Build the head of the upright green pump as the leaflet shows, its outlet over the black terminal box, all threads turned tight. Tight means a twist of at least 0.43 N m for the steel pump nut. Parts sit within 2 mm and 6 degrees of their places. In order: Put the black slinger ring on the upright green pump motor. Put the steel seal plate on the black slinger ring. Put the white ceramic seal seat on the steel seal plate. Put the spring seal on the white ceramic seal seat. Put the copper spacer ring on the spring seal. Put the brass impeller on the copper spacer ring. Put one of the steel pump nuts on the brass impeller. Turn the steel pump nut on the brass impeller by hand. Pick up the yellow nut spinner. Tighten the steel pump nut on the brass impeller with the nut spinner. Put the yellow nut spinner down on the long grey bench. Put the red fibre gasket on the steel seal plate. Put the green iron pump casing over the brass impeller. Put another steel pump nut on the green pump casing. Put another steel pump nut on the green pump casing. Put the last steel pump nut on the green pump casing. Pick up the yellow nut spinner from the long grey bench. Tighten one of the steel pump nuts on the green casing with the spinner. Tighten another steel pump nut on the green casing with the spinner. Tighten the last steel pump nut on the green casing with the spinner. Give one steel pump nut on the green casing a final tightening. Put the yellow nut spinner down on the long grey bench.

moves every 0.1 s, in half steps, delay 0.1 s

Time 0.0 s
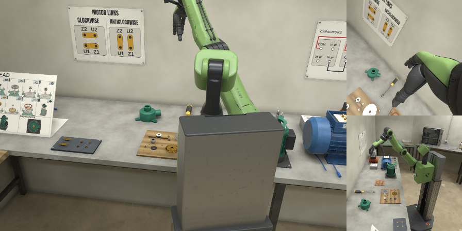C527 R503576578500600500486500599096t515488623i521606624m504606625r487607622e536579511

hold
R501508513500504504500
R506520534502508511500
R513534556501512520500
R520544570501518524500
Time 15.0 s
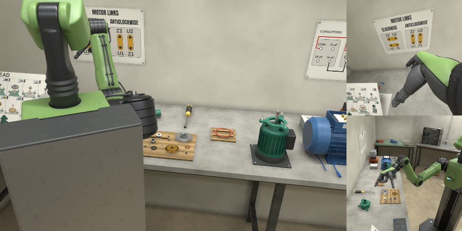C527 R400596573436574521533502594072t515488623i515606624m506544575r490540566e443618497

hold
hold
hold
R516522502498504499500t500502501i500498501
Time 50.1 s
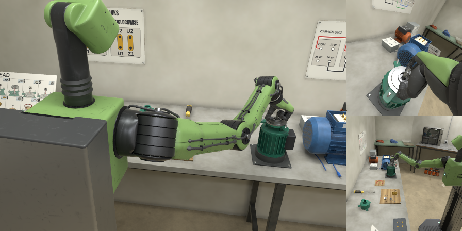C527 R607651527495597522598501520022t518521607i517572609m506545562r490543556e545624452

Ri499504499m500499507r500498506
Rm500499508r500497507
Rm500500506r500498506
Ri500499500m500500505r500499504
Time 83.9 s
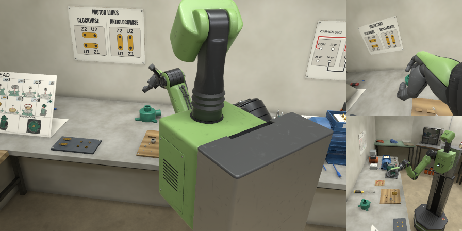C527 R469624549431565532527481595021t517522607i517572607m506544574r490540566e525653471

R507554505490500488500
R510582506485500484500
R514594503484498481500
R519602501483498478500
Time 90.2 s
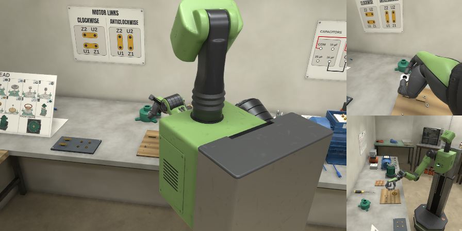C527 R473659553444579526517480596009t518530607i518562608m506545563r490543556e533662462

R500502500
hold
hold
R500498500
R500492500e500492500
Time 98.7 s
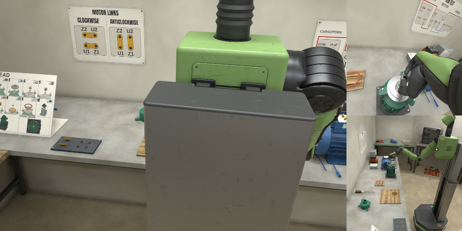C527 R607637528481596519568499574009t517530607i518562608m506545563r490543556e588621433

R501500498
hold
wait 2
R500502500
R500506500
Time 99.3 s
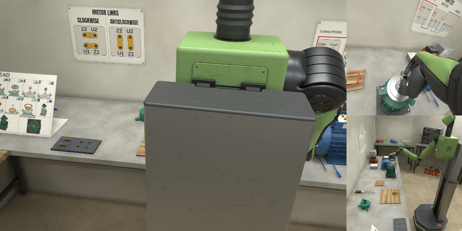C527 R607637528481596520568499574009t517530607i518562608m506545563r490543556e588621433

R500510500
R498510499
R498510499
R500510500
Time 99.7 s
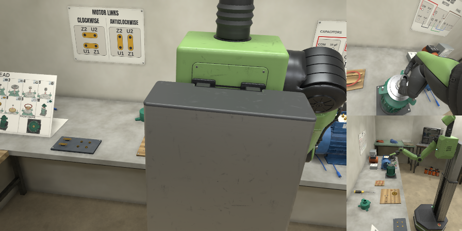C527 R607639528481596520568499574009t517530607i518562608m506545563r490543556e588621433

R500510500
R500510500
R500510500
R500510500
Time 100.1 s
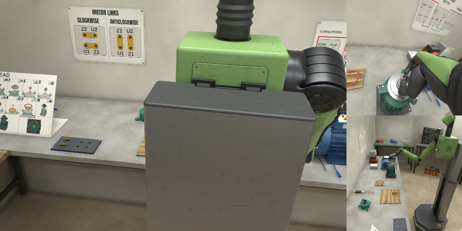C527 R607641528480596520568499574009t517530607i518562608m506545563r490543556e588622432

R500510500501498498500
R500510500
R500512500500500500500
R500510500
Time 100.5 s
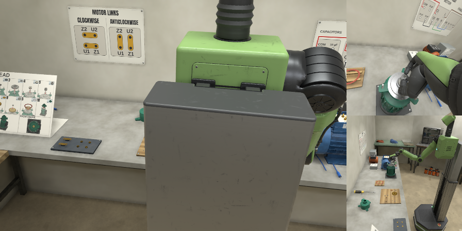C527 R607643528481596520567498574009t517530607i518562609m506545563r490543556e588622431

R500510500
R500510500
R500508500
hold
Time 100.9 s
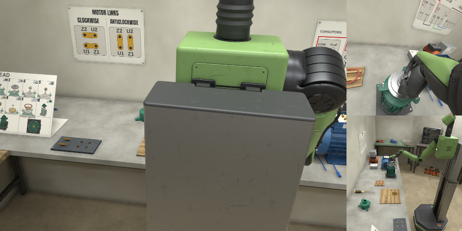C527 R607646528481596520567498574009t517530607i518562609m506545563r490543556e587623431

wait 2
Rt500503498i501496498
Rt500499500i500499500
Rt500498500i500502500
Rt500497500i500503500
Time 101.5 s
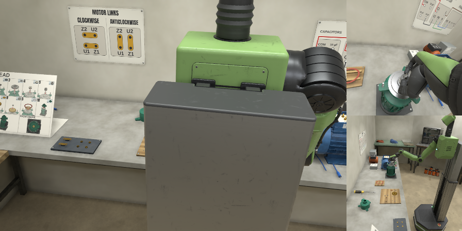C527 R607646528481596520567498574009t518530607i518563609m506545563r490543556e587623430

Rt499496500i499505500
Rt499496500i499507500m500499504r500498504
Rm500499507r500499505
Ri500503499m500498507r500499505
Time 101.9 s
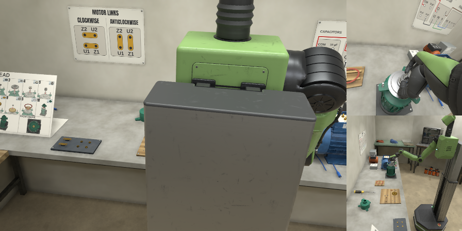C527 R607646528481596520567498574016t517525607i517568609m506544564r490542557e587623430

Ri500500499m500500506r500499506
Rm500500504
Rm500501503r500499504
hold
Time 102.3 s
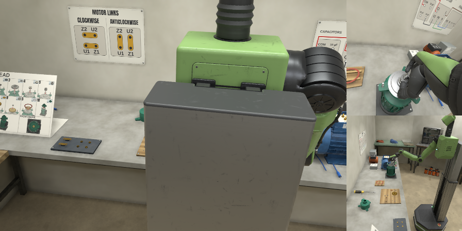C527 R607646528481596520567498574018t517524607i517570608m506543572r490541564e587623430

hold
R500476500t500499500i500501500
R498454499
R493444495510498497500
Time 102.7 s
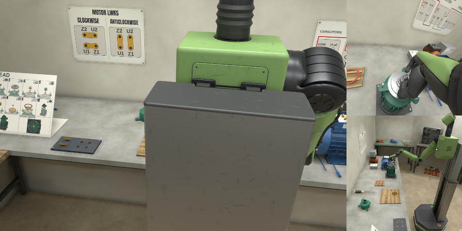C527 R607641528481596520567498574019t517523607i517571608m506544574r490540566e588622432

R488454487520496493500
R484466481527494491500
R481474478529494492500
R478476474531494492500
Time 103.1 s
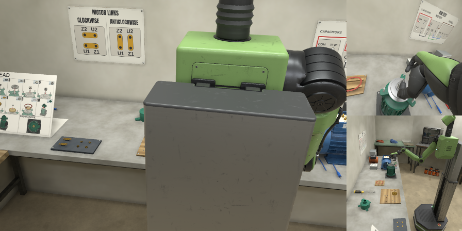C527 R605634526485593533565484575020t516523607i517571608m506544574r490540566e587625427

R476474474529492492500
R484482481519494495500
R492494493
hold
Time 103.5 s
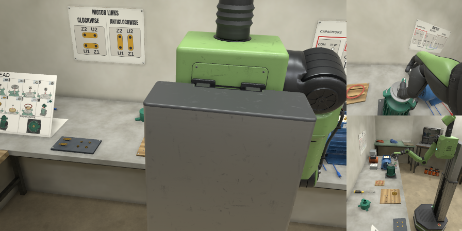C527 R601629522487587548561468573020t516523607i517571608m506544574r490540566e585631416

hold
hold
hold
B500500507
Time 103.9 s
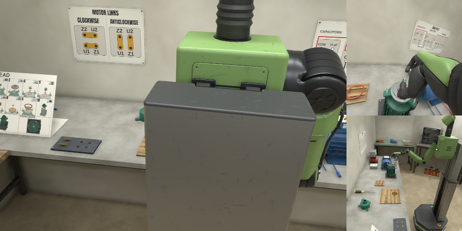C527 R601629522487587548561469573020t516523607i517571608m506544574r490540566e585631416

B500500519
R499500502 B500500535
R497500503 B500500548
B500500559
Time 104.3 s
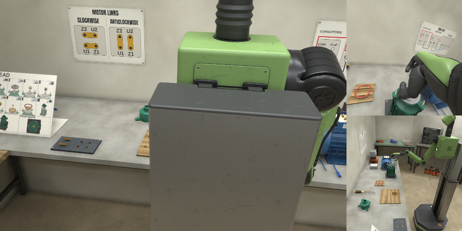C527 R591629527484587547556469577020t516523607i517571608m506544574r490540566e583631419

R497500501 B500500568
B500500574
B500500577
B500500578
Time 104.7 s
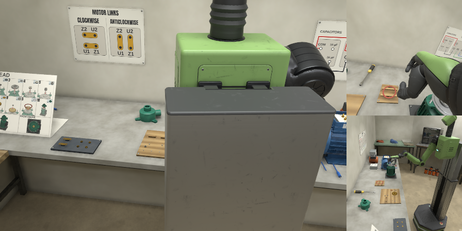C527 R560629538475587543539469587020t516523607i517571608m506544574r490540566e573631430

R498500499 B500500576
B500500570
B500500563
B500500553
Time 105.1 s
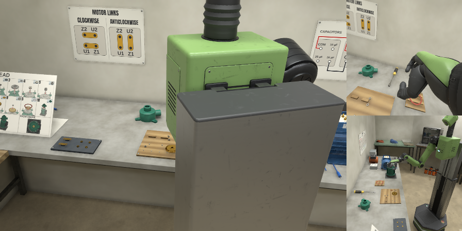C527 R524629542466587536520469593020t516523607i517571608m506544574r490540566e560631440

R503500499 B500500541
B500500527
B500500513
R503498499
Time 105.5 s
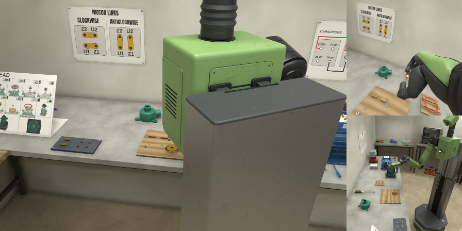C527 R506629541463587532509469595020t516523607i517571608m506544574r490540566e552631444

hold
R502500501
hold
hold
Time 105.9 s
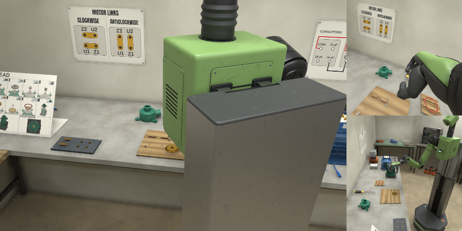C527 R506629541463587532510469595020t516523607i517571608m506544574r490540566e552631444

hold
R505524504495498492500
R510552508489496483500
R516578508485494477500
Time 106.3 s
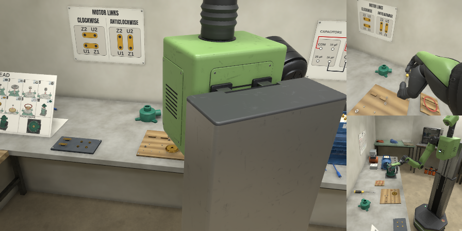C527 R507633542466589530508471595020t516523607i517571608m506544574r490540566e552631444

R521590508482492474500
R525596503481490471500
R526594499480488473500
R528596494480488473500
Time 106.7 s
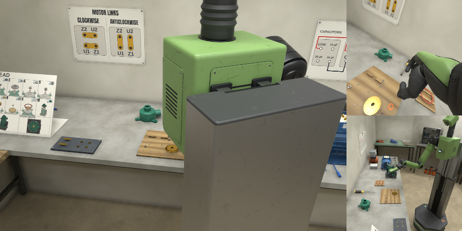C527 R512652542482597516497483598020t516523607i517571608m506544574r490540566e552630446

R529596492480488475500
R527596491483488478500
R521590491487490484500
R514578492493494491500
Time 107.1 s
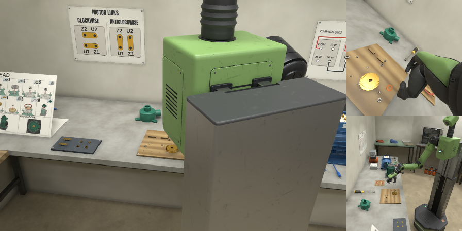C527 R518672540498600502486498599020t516523607i517571608m506544574r490540566e552630447

R505560498497496497500
R500532500
R498510499
hold
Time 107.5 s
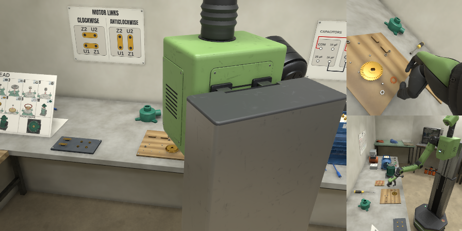C527 R519683539500600500484500599020t516523607i517571608m506544574r490540566e551630447

hold
R492518499500498500500
R484540498500494500500
R484548498500494500500
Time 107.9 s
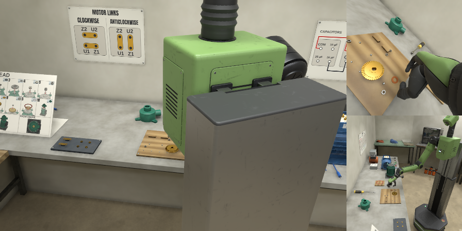C527 R518685539500600500483500598020t516523607i517571608m506544574r490540566e551629447

R489542500502496501500
R494536500502496501500
R498528499
R500514500
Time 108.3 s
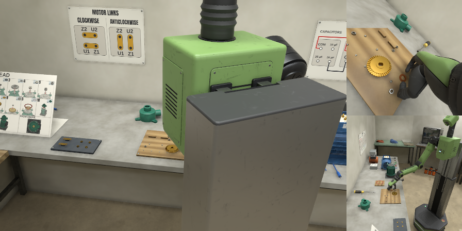C527 R516694539500600500479500598020t516523607i517571608m506544574r490540566e548629448

R500504500
hold
Ri500501500
hold
hold
R498502499
hold
Rt500499500
R500502500
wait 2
Rt501505500i500496501
hold
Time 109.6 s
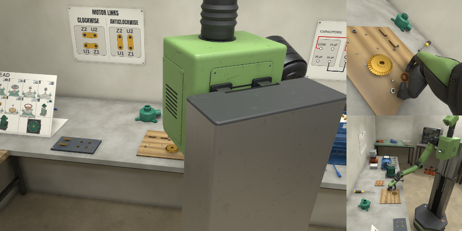C527 R516695539500600501479499598020t516522606i517572607m506544574r490540566e548629449

Ri501495500
Ri500495500
Rt500501500i500495500
Rt500501500i500495500
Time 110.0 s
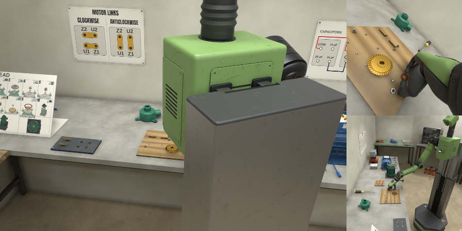C527 R516695539500600501479499598013t517527606i517566607m506544574r490540566e548629449

R500504500t500503500i500495500
Rt500504500i500495500
Rt500500499i500499500
R500502500t500503498i500497498m500500499r500500499
